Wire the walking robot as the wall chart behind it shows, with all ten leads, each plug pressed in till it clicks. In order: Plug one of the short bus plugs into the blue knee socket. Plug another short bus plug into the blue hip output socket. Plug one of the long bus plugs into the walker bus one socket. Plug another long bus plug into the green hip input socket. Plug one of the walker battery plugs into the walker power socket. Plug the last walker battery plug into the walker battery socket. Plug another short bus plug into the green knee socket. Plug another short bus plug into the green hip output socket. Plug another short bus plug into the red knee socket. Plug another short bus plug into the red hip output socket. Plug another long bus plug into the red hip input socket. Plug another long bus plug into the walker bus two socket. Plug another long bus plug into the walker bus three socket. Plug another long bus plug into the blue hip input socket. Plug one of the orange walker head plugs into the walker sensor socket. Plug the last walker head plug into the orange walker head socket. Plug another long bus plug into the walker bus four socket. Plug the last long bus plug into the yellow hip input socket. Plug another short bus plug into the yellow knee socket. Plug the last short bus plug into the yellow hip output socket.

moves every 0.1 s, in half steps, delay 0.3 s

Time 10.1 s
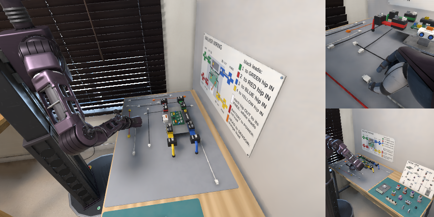C537 R445652419476580555592500540015t513520605i513558605m505537563r492534556l482533550e425585328

R492504502504528501500e455524502
R490506503504532501500e443530505
R491506505504532501500e440530510
R492510508504526501500t500502500i500499500
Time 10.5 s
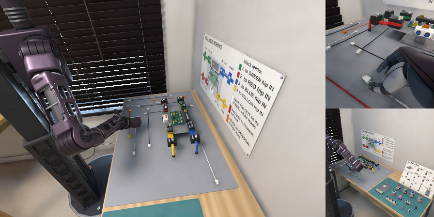C537 R445653419481579558595500532015t513520605i513558605m505537563r492534556l482533550e421586328

R493516514502518501500
R496518518i500499500
R497518519
R498516517
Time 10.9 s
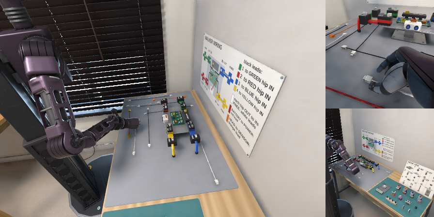C537 R443655421493577563599501511013t513521605i513558606m505537563r492534556l482533550e408594331

R498512515
hold
R499502504
hold
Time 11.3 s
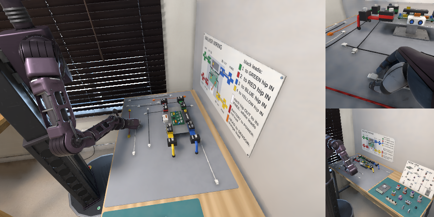C537 R443658424493577563599501510012t513522605i513557606m505537563r492534556l482533550e407596334

Rt499505500i500494500
hold
Rt499506500i500493500
Rt499506499i500492499
Rt500507499i501493499
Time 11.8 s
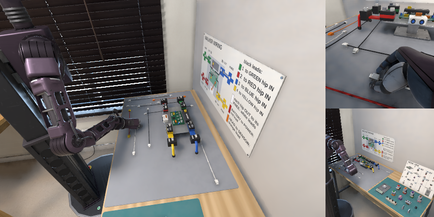C537 R443658424493577563599501510008t513524605i513555606m505537563r492534556l482533550e407596335

Rt500505500i501495500
Rt500509497i501492497m500500499r500500499l501500499
Rt501517494i503485494m500500497r500500497l501500498
Rt501523490i504480490
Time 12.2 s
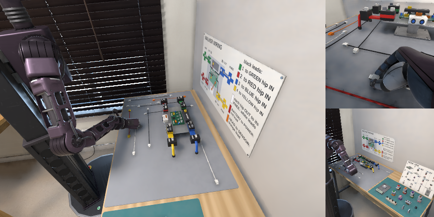C537 R443658424493577563599501510004t513526605i513549606m505537563r492534556l482533550e407596335

Rm500500497l501500498
Rt501523491i503480491m500500497r500500498l501500498
Rt501520492i504482492r500500498
Rt501522491i504480491m500500497r500500498l500500498
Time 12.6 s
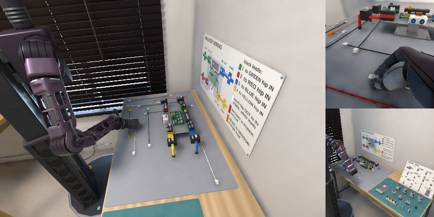C537 R443658424493577563599501510001t514528605i513548605m505537560r492534553l483533548e407597335

Rr500500498l500500498
Rm500500498r500500498l500500498
Rm500500498r500500498
R500494500
R501486498m500500498r500501498l500501499
R510472489498496499500t501519493i503482492m500500498
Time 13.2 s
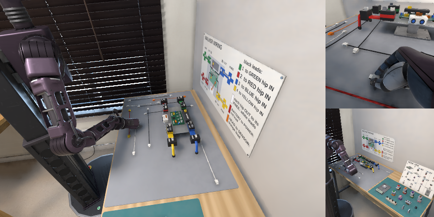C537 R443658424493577563599501510002t514528605i513548605m505537556r492534550l483533545e407597335

R520466480495490495500t501512496i502488495m500501498l500501499
R538466465490482492500t501510497i500490496r499501499l500501499
R551472451485474490500t504510497
R563476442482470486500t504511497i501488496r500501499e583426461
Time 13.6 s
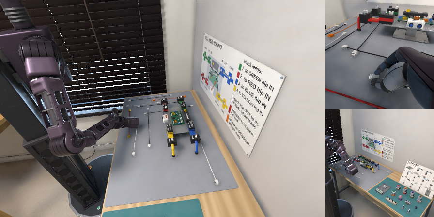C537 R445653422492578562599499513001t511528604i517548606m505538553r492534548l482534544e411593331

R564482439480468487500t503511497i502489496r500501499l500501500e580422466
R566482439479468485500t501511497e569422473
R568480436479466485500
R567480434481466482500
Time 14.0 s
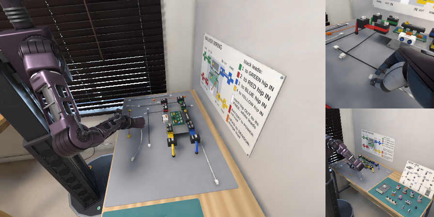C537 R455649412489585552595494529003t514528605i513549606m505538552r492535547l482535543e422583325

R567480434481468482500
R561478436480470480500t501512496i502489496
R556472439480470480500t500511497i501490497
R549462443480470479500
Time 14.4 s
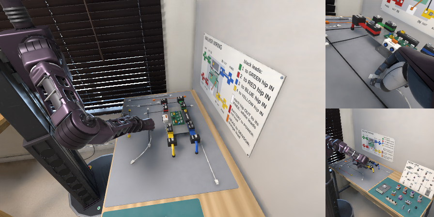C537 R468646398489592537585489552003t514528605i513548605m505538552r492536547l482535543e435568321

R542454447481472476500
R536448449481472474500i502489496
R530446449481472474500
R530444450483472476500
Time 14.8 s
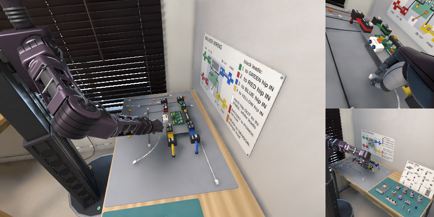C537 R480640385497597522570486570003t514528605i513549606m505538552r492536547l482535543e441556319

R530450450483474476500
R531462452486476477500
R528476457489480480500
R530488459492480479500
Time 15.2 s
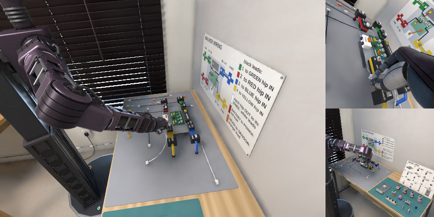C537 R487629374511599511552485584003t514528605i513549606m505538552r492536547l482535543e441543315

R542506447495478474500
R555522434496476470500t501512496i502488496e497538503
R564534431497476466500e494564508
R562540438495476466500t501514495i502486495e498576517
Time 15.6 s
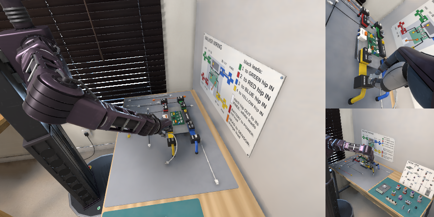C537 R494625365525597506537484592003t514528605i513549606m505538552r492536547l482535543e439538313

R559526472495478466500t501516494i502484493
R553512506491480465500t502517494i503482492
R547496537489482466500t502519493i504480491
R544488556487484466500t501513496i502486495
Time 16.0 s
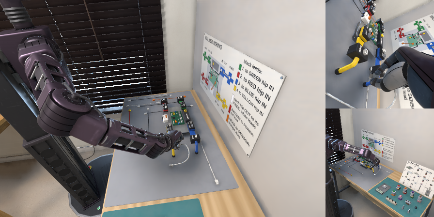C537 R507631352545589511516480597002t514528605i513549606m505538552r492536547l482535543e439548314

R541484561485486469500t501510497i501489496
R536486559486486471500
R535488553487488475500t501513496i502487495
R531492547488488478500t501512497i502488496
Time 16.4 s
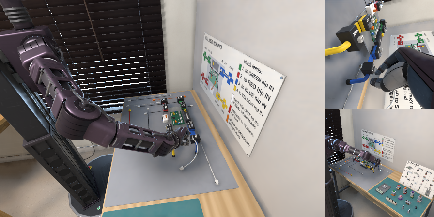C537 R519630361565576511498487599002t514528605i513549606m505538552r492536547l482535543e442558320

R524500537490492484500t500510497i501489496
R518508522493496489500i502489496
R509512512497498495500
R503510505
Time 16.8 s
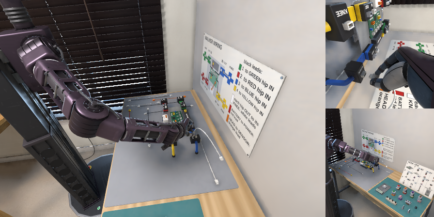C537 R526628370575566511489496599003t514528605i513549606m505538552r492536547l482535543e445562326

R501504502
hold
hold
hold
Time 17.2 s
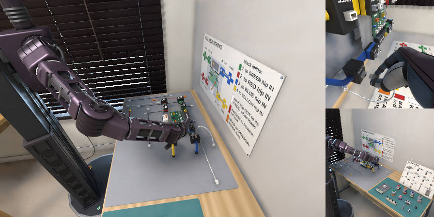C537 R527630372576564511488498599003t514528605i514548606m505538552r492536547l482535543e445564328

hold
hold
R497498503
hold
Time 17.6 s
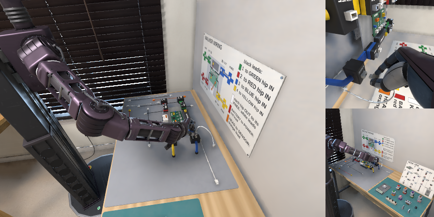C537 R527630372576564511488498599003t514528605i514548606m505538552r492536547l482535543e446564328

hold
hold
hold
R499502502501502496500
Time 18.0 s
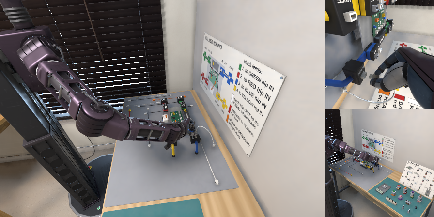C537 R527630372576564511488498599003t514528605i514548606m505538552r492536547l482535543e445564328

R501506502502502491500
R500510500502502491500
R500508500500502494500
R498504501
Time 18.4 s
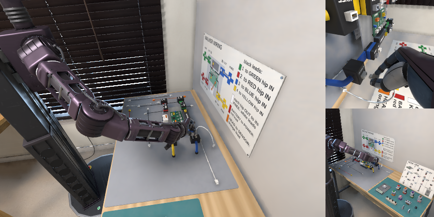C537 R527631372577563510489498599003t514528605i514548606m505538552r492536547l482535543e445565328

R498500501499502498500
hold
hold
hold
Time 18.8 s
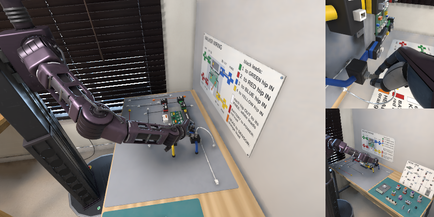C537 R527632372579560510489498599003t514528605i514548606m505538552r492536547l482535543e444568329

R499500504
R499502504t501511497
R499506504504502501500
R499508502511504501500
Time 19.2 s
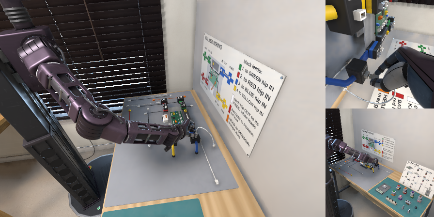C537 R527632372580560509490498599003t514528605i514548606m505538552r492536547l482535543e443568329

R498508501519506501500
R498508501523508502500t502514496i501488496
R500508500517506502500t504516495i502486495
Rt505518494i503484494
